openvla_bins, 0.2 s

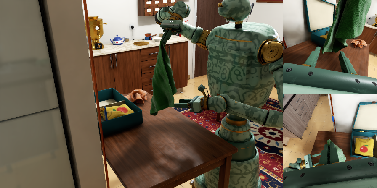R 112 -265 1232, -47 84 -27, -75 -22 63, 3. L 192 48 1248, -84 3 54, 51 -29 81, 54. Base. Camera 1520, -5 -92 -38

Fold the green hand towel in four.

128 128 128 128 128 128 0 128 128 128 128 128 128 124 128 128 128
